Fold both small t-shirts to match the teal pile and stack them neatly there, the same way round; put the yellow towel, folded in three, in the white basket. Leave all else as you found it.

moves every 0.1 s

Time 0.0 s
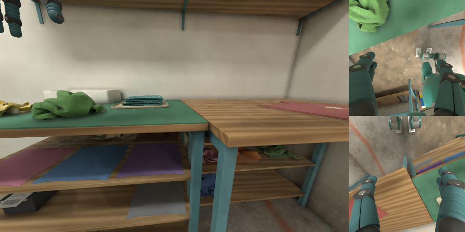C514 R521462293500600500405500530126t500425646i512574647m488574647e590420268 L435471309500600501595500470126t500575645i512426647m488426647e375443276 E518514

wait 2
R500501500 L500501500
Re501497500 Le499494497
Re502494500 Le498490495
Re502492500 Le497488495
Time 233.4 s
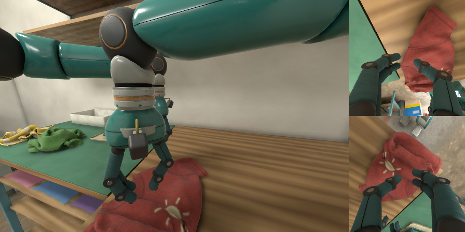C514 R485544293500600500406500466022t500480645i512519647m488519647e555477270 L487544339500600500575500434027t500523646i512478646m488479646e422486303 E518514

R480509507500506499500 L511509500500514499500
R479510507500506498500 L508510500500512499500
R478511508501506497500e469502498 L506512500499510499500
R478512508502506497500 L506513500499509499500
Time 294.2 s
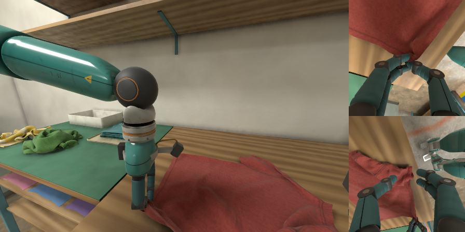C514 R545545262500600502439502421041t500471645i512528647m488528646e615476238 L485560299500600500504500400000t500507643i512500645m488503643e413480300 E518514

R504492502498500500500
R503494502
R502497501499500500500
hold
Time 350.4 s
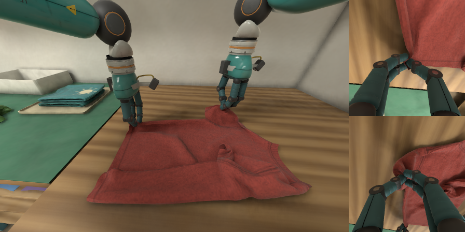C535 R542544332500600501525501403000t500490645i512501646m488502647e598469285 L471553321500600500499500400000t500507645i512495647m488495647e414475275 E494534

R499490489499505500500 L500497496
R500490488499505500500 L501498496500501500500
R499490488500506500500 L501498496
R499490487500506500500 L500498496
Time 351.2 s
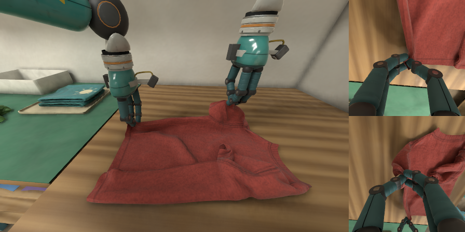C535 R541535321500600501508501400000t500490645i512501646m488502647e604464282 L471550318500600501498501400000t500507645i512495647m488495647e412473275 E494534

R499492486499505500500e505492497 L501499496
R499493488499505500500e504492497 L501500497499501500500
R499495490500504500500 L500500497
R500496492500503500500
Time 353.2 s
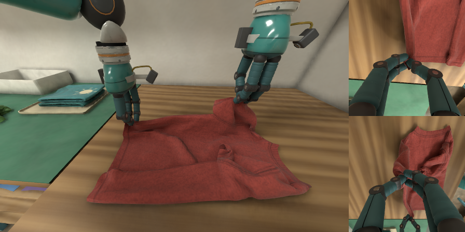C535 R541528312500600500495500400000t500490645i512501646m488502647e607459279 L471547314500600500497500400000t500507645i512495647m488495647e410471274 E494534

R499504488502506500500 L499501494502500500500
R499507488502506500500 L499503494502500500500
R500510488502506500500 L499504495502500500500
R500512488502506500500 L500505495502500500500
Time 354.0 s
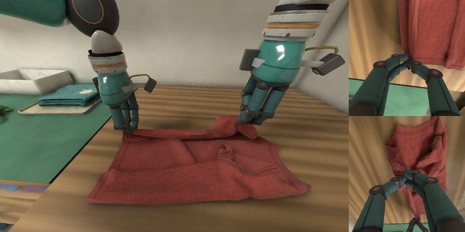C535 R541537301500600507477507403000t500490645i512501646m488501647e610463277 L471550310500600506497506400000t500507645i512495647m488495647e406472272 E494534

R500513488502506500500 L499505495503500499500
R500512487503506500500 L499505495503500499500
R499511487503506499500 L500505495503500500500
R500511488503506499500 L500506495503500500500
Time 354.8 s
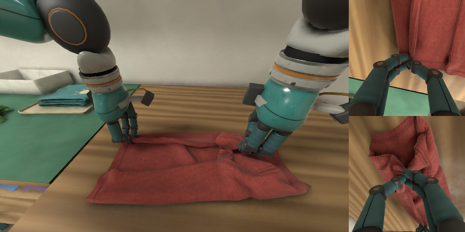C535 R540547291504599516460516410000t500490645i512501646m488501647e610470277 L471554306502599516498516401000t500507645i512495647m488495647e403474270 E494534

R500510490503505499500e497508502 L499505496503500500500
R500509491502504499500 L500505496503500500500
R500506493502503500500 L500503498502500500500
R500504495502503500500 L499502499
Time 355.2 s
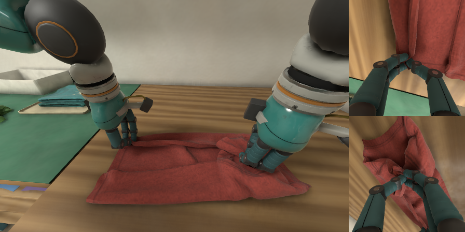C535 R540551287506598519454520413000t500491645i512501646m488501647e609473278 L470556304502598520498520402000t500507645i512495647m488495647e402475269 E494534

hold
R500501499
L500500500501500500500
hold
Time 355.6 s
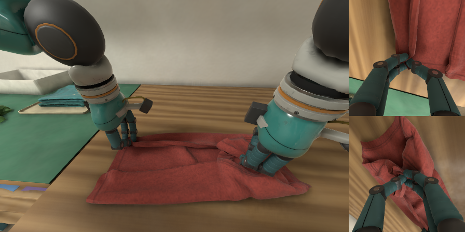C535 R540552287507598520453521414000t500491645i512501646m488501647e608474278 L470556304502598521498521402000t500507645i512495647m488495647e402475269 E494534

hold
hold
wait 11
R499501498t500522487i500484490m500483490 L500501498t500477486i500518490m500517490
R499503495t500508495i500499497m500498497 L500502497t500492494i500504495m500504495
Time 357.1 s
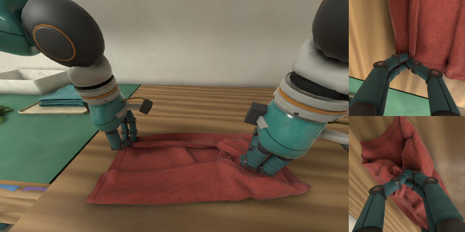C535 R540552286507598520453521414000t500491645i512501646m488501647e608474278 L470557304502598521498521402000t500507645i512495647m488495647e402476269 E494534

R498503494t500492500i500515500m500515500 L500503496t500509499i500489499m500489499
R498503495t500487501i500519501m500519500 L500502497t500515501i500485500m500486500
R499502497t500485502i500521501m500520501 L500501498t500517502i500484501m500484501
Rt500491501i500512501m500511501 Lt500510501i500491501m500491501
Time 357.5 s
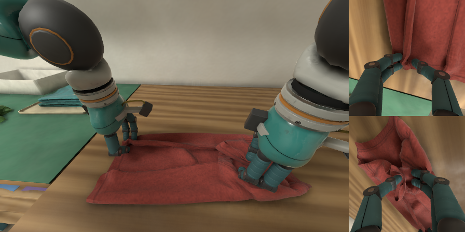C535 R540553284507598520453521414024t500479646i512520647m488520647e607476278 L470557303502598521498521402023t500520645i512481646m488481646e401476269 E494534

Rt500497500i500504500m500504500 Lt500503500i500497500m500497500
hold
Rt500501500
Lt500498500i500502500m500502500
Lt500495498i500504499m500504499
Lt500494498i500505499m500505499
Lt500496499
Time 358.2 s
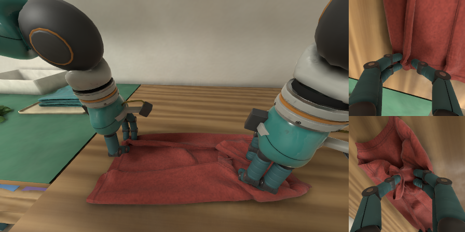C535 R540553284507598520453521414026t500478645i512521647m488521646e607476278 L470557303502598521498521402017t500517644i512483646m488483646e401476269 E494534

Lt500503502i500497501m500497501
Lt500505502i500496501m500496501
hold
R499499498 L500500498
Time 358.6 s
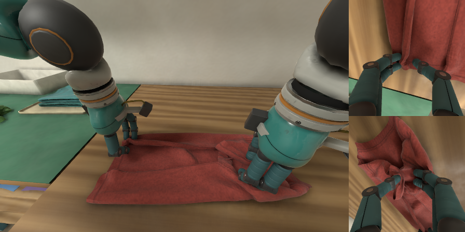C535 R540553284507598520453521414026t500478645i512521647m488521646e607476278 L470557303502598521498521402023t500521645i512480647m488480646e401476269 E494534

R498499496 L500500495
R497497494 L499499492
R497496492 L499497490
R497494493499502500500 L499495491498500500500
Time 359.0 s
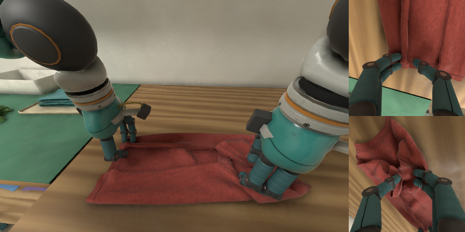C535 R539551281507598520453521414026t500478645i512521647m488521646e607476279 L470556299502598521498521402024t500521646i512480647m488480646e400476268 E494534

R498492494498503501500 L499493492497500500500
R499489496497504502500 L499489494497500500500
R499487497497505502500 L500487495497500500500
R499487498497504501500 L500486497497500501500
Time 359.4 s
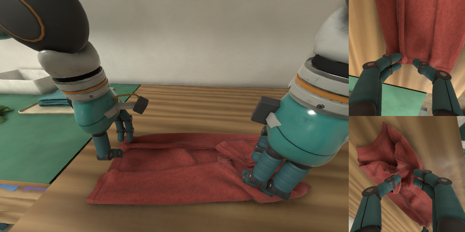C535 R538547280506599516447516417026t500478645i512521647m488521646e607473279 L470552297502599517498517401024t500521646i512480647m488480646e399473268 E494534

R500488499498503501500 L500487498
R500490500498503501500 L500490499498500500500
R500493500 L500492500
R500496500
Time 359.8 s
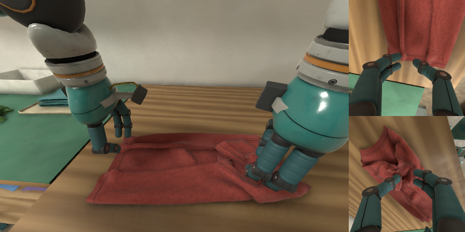C535 R538543279505599513444514418026t500478645i512521647m488521646e608471279 L470548296501599514498514401024t500521646i512480647m488480646e399470268 E494534

R500499500500501500500
R500500500
hold
Rt500497500i500503500m500503500 Lt500504500i500496500m500496500
R499499501 L500499501499497500500
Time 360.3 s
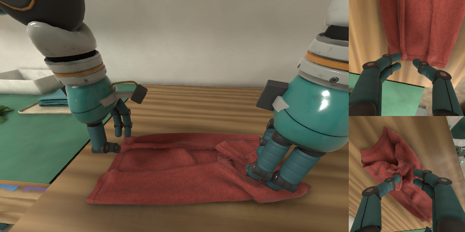C535 R538543279505599513443514419027t500478646i512522647m488521646e608470279 L470548296501599514498514401026t500522646i512479647m488479647e399470268 E494534

R498498502499501501500i500502500 L501498503499495500500
R496498503499503501500 L502496506499492500500
R495497504499504501500 L502495508499489499500
R494496505498505501500 L502493509498486499500
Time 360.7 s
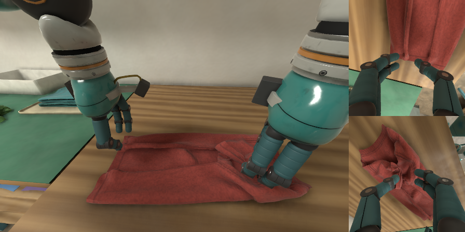C535 R536542280504599512440512421032t500475646i512524647m488524646e607470279 L470546298500599513509512401032t500525646i512476647m488476647e400470269 E494534

R493496505498506501500 L502493510498484499500
R493496505498506501500 L504493511498483499500
R493496505498506501500 L504493511498483499500
R493496506498506501500 L503493511498483499500
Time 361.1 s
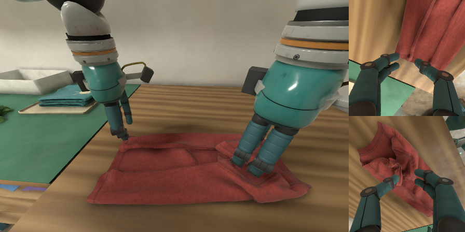C535 R533540282504600508433509426032t500475646i512524647m488524646e605470281 L471543303499600509533509406032t500525646i512476647m488476647e403469271 E494534

R493497506498506501500 L503494511498483499500
R492497505498506501500 L504495510498483499500e509496505
R492498505498506501500 L504495509498483499500
R492498505498506502500 L504496510498483499500
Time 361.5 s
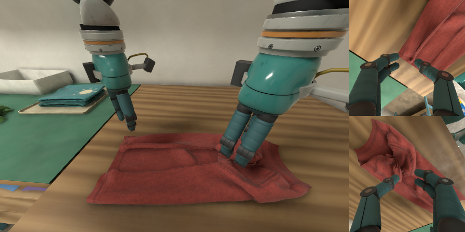C535 R530539285503600505427505432032t500475646i512524647m488524646e602470282 L473541307499600506556505417032t500525646i512476647m488476647e407468273 E494534

R492498505498506502500 L504496510497483499500
R493498504498506501500 L504497509498484499500
R493499505498506501500 L505497508498484499500
R492500505498506501500 L505499508498483499500
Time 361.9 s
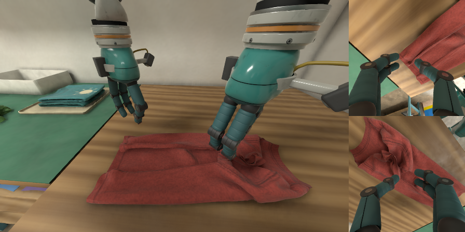C535 R527538287501600502421502439032t500475646i512524647m488524646e600470283 L475539311500600502575501433032t500525646i512476647m488476647e410469274 E494534

R492500504498505501500 L505499508498483499500
R492500504499505501500 L504500508499483500500
R492500504500505500500 L504500508500483500500
R491500504500504500500 L506500507501483500500
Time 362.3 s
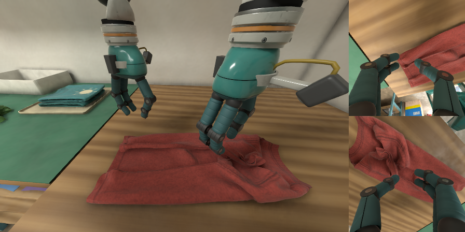C535 R523538288500600500417500445032t500475646i512524647m488524646e597471285 L477539314500600500589500455032t500525646i512476647m488476647e413470276 E494534

R491500504500504500500 L506500506500483500500
R492501504500505500500 L506500507500483500500
R492501504501505500500 L506501507500483500500
R492501504501504500500 L507501506500483500500
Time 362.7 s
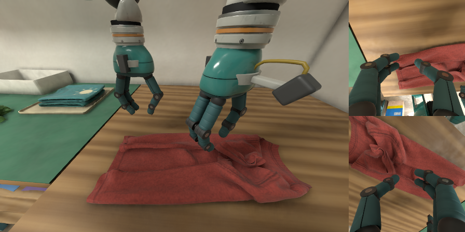C535 R520538290500600500413500451032t500475646i512524647m488524646e594472286 L479539317500600500598500479032t500525646i512476647m488476647e417470277 E494534

R491501503500504500500 L507500506500483500500
R491502503500505500500 L507500506501483500500
R491502504500505500500 L507501506501483501500
R491502504500504500500 L507501506500483501500
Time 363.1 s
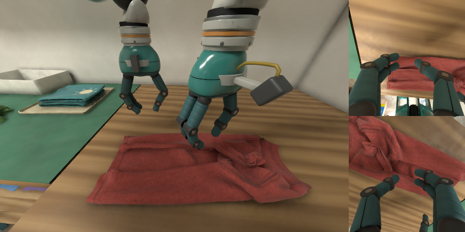C535 R516539292500600500410500457032t500475646i512524647m488524646e590473288 L482540320500600500600500504032t500525646i512476647m488476647e421471278 E494534

R491502504500504500500 L508501506500483500500
R491502503500505500500 L508501506500483500500
R491502503500505500500 L508502505500483500500
R491503503500504500500 L508502504500483500500
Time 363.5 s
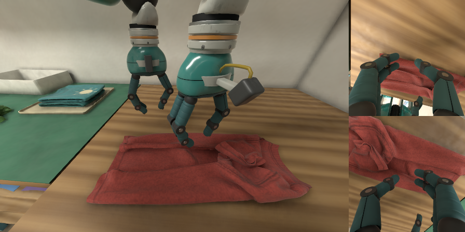C535 R512540293500600500407500463032t500475646i512524647m488524646e586474289 L486540322500600500596500529032t500525646i512476647m488476647e425471279 E494534

R491504503500504500500 L509503504501483500500
R492503503501504500500 L508503504501485500500
R493503502501503500500e493499502 L506502503500488500500
R495502502500503500500 L505501502500491500500
